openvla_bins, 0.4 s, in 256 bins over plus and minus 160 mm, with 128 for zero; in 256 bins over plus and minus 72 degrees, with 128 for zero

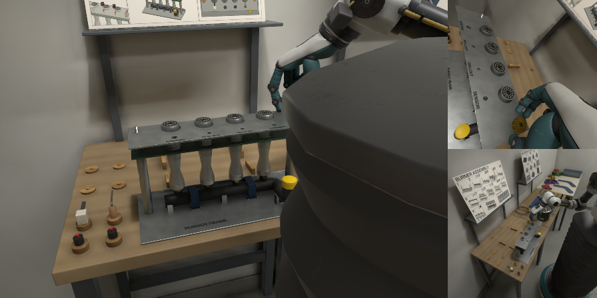R 136 -84 625, 2 90 44, -86 -21 47, 34, tips 15 22 125, 24 72 126, 6 71 125, -10 40 66, -21 39 59. Base. Camera 393, -2 -90 -44

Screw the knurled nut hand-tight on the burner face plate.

128 127 129 127 90 110 54 128 137 126 127 123 127 128 124 127 128 128 127 128 128 128 128 128 128
